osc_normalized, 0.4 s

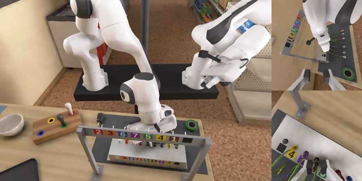R 613 9 89, 39 16 -91, 39 -92 0, 17. L 503 199 297, 43 -73 -53, -80 -5 -59, 26. Camera 977 -63 696, -75 -1 -67, 1 100 -2

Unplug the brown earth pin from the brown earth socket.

[0.009, 0.001, -0.047, 0.000, 0.000, 0.000, 0.58, 0.000, 0.000, 0.000, 0.000, 0.000, 0.000, 0.35]
